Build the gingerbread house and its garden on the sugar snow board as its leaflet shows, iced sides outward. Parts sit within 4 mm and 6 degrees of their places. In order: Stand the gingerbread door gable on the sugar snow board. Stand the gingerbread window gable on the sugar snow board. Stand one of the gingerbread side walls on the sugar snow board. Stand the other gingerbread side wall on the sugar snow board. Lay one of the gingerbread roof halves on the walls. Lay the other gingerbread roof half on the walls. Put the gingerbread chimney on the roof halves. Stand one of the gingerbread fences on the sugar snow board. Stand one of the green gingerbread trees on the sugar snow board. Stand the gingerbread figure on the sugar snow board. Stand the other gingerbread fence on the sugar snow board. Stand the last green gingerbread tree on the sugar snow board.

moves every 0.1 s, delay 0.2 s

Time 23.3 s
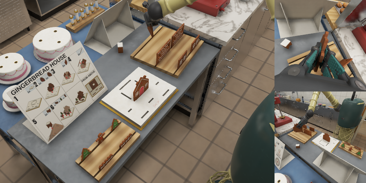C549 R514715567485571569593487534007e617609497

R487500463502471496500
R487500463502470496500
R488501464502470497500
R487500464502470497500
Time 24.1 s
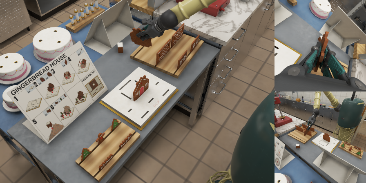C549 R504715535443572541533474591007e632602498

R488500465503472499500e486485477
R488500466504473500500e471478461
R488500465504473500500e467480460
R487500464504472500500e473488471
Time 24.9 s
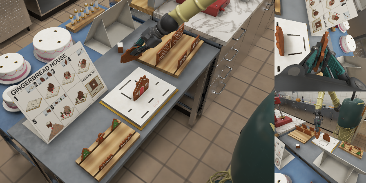C549 R494716504429570492456464582007e620593481

R490535471502480502500
R494543482501485502500
R497540492501491501500
R498530497500496501500
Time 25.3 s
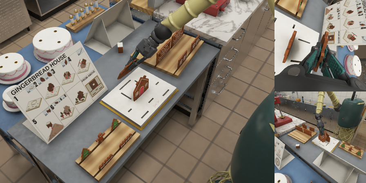C549 R490728490434570472432460561007e612600485

R499516498
R501506499500500500500
R501501500
hold
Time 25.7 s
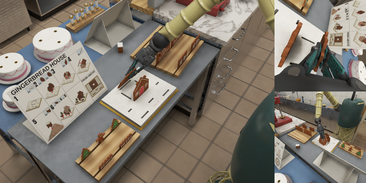C549 R489739488435569468428459557007e609611495

hold
hold
hold
hold
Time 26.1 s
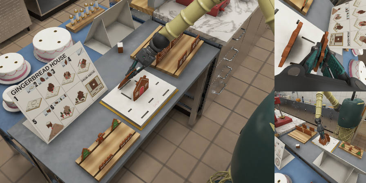C549 R490739488435569468428459557007e609611495

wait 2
R500501500500499500500
R501503500499498499500
R501505500
R500505500
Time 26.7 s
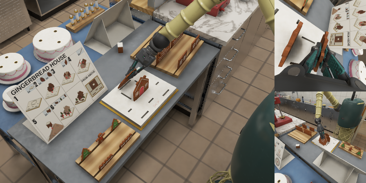C549 R490739488436569468428459556007e609611495

R500503500
R500501499
R499500499499499501500
R499501500498499501500
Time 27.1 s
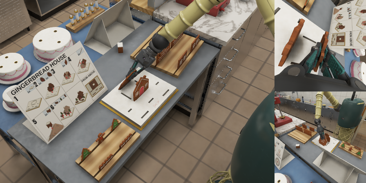C549 R490741488437570466427460556007e607612495

R501501502498499501500
R502501502498499502500
R502500501498499501500
R502500500
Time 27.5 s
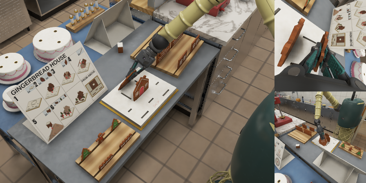C549 R490742488436568464427461556007e608614497

R499500500498500498500
R497499501496500495500
R496499503495500494500
R496499503495500494500
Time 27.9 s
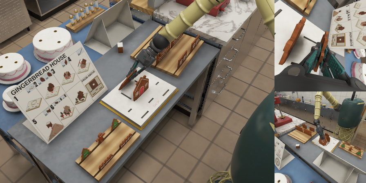C549 R490742489437567462426462556007e608615497

R497500502496500494500
R497500503496500495500
R496499502496500495500
R496500503496500494500
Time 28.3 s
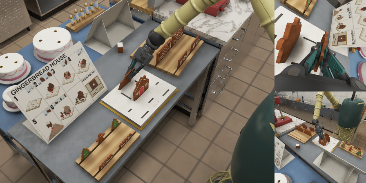C549 R489741490442570457424473558007e600613490

R496500502496500494500
R496500502496500495500
R496501502496499495500
R496502503496499495500
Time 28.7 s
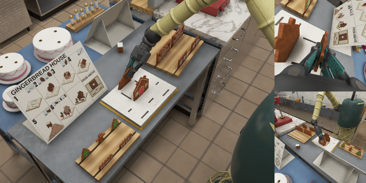C549 R487741492448571453422482560007e595614486

R496502503496500495500e486506492
R496502502496500495500
R496501502496500495500
R497502503497500495500
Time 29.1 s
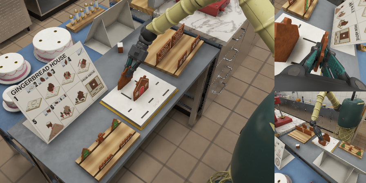C549 R485742493453572449421491560007e590616483

R497503503497500496500
R497503502497500497500
R498503501
R499502500
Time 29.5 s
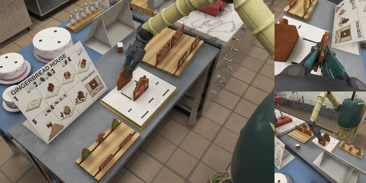C549 R483743494458572445421499561007e585619482

hold
hold
R500500500500500500517
hold
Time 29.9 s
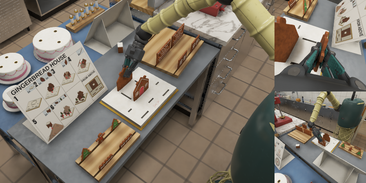C549 R483744495459572444421501561007e584621482

hold
hold
hold
hold
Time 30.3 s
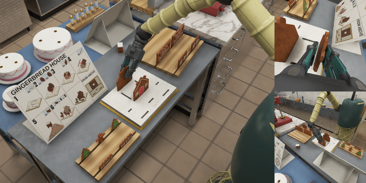C549 R483744495459572444421501561024e584621482

hold
hold
R503495503
R506489507
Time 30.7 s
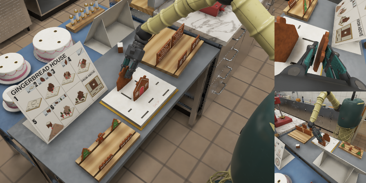C549 R483744495459572444421501561024e584621482

R511481514
R516474520
R523468526501499499500
R531467529502499498500
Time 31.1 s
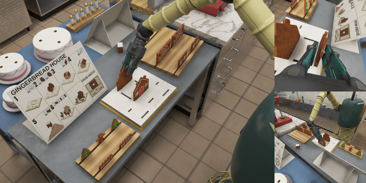C549 R485740498459572445421501561024e587618482

R541475528504499497500
R549487526506498496500e521478495
R554497524507497495500e518480493
R556502522508497494500
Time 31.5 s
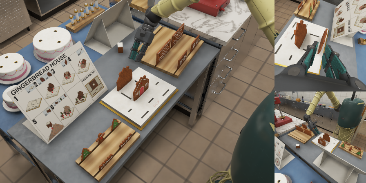C549 R498727510461575447420501560024e597609483

R558503521508498493500
R559503521508498493500
R558504521509497494500
R558504521509497494500
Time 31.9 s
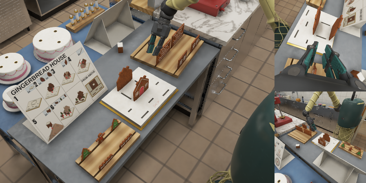C549 R522727520468583454418500558024e605601481

R557504521508497494500
R555505519507498494500
R547507516505498496500e510493498
R537510511503499497500e508497502
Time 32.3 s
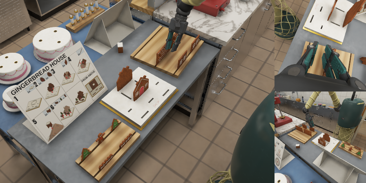C549 R547728530476590464416499555024e613595479

R521513505502499498500e503501504
R508514500
R501509498
R500504498
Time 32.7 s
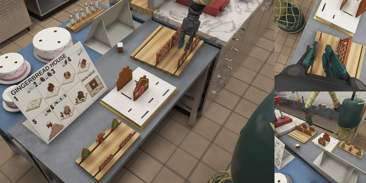C549 R562732535479592468416499553024e618593480

hold
hold
hold
hold
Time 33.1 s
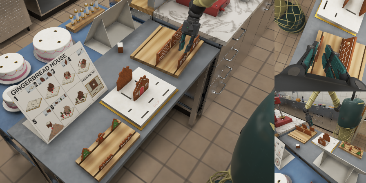C549 R563734534480593468415500553024e617594481

hold
hold
R499499499
hold
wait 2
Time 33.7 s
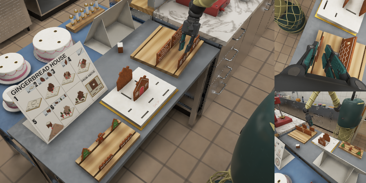C549 R563734534480593468415500553024e617594481

R499506498
R498512495
R495522492500501500500
R493527491
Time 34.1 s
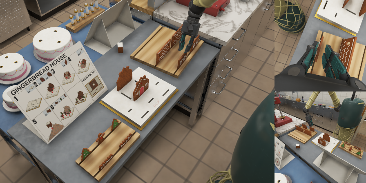C549 R563735534480593469415500553024e617594481

R494523492499501500500
R496514495
R499506497
R500503498
